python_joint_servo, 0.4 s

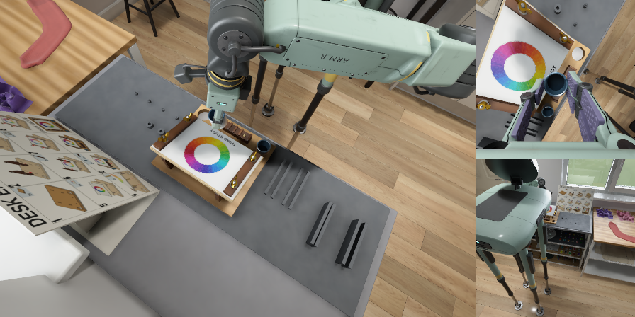R joints -70 107 69 122 58 90 2, 589 -15 950, -1 -18 -98, -86 -50 10, 38. Torso joints 592. Base. Camera 807 169 1375, -34 -18 -92, -57 82 5
arm.servo_j([-1.221, 1.868, 1.204, 2.132, 1.013, 1.565, 0.030])
arm.gripper.move(0.038)
torso.move(0.592)
base.move(0.000, 0.000, 0.000)

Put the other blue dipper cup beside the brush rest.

arm.servo_j([-1.090, 1.732, 1.191, 2.295, 1.076, 1.477, 0.282])
arm.gripper.move(0.001)
